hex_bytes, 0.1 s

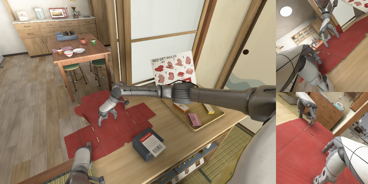R -180 649 552, -1 100 0, -85 -1 -52, 58, tips 10 0 133, 16 102 135, 7 47 81, -11 43 72. L -235 669 342, -11 89 45, 21 47 -86, 24, tips 15 -23 122, 17 -79 124, 6 -47 81, -11 -43 72. Base. Camera 667, 1 60 80, 100 -1 0

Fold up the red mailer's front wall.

80080080080080080094180080080080080080080080080080080080080B7D67B6800800800C4A800800800800800800800800800800800800800800800
